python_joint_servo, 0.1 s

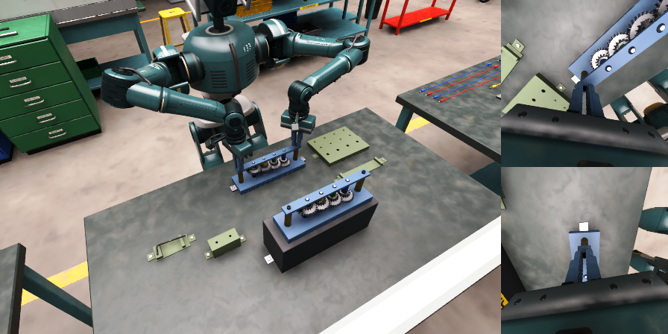R joints 117 33 -123 116 -77 65 154, 389 -126 109, 0 -1 -100, -99 -17 0, 8. L joints 95 36 -98 115 -89 84 -157, 391 109 109, 1 1 -100, -82 -57 -1, 8. Torso joints 414. Base. Camera 1007 -358 779, -64 28 -72, 46 89 -6
right.servo_j([2.038, 0.569, -2.155, 2.033, -1.337, 1.134, 2.696])
right.gripper.move(0.008)
left.servo_j([1.665, 0.632, -1.718, 2.010, -1.550, 1.461, -2.732])
left.gripper.move(0.008)
torso.move(0.414)
base.move(0.000, 0.000, 0.000)

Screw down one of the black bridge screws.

right.servo_j([2.047, 0.566, -2.168, 2.038, -1.332, 1.121, 2.900])
right.gripper.move(0.023)
left.servo_j([1.656, 0.633, -1.714, 2.006, -1.548, 1.468, -2.936])
left.gripper.move(0.023)
